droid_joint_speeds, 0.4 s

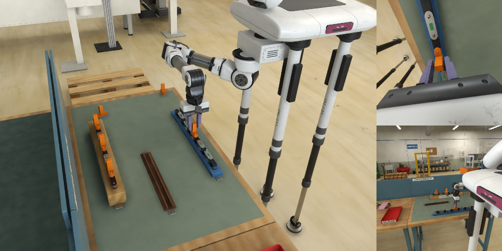R joints 48 98 -76 136 -74 94 0, 539 119 939, 0 0 -100, 100 -1 0, 27. Torso joints 587. Base. Camera 997 1178 1738, -31 -76 -57, -93 37 1

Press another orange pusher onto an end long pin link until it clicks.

[0.07, 0.14, 0.35, -0.12, 0.34, 0.17, -0.08, 0.75, 0.000, 0.000, 0.000, 0.000]
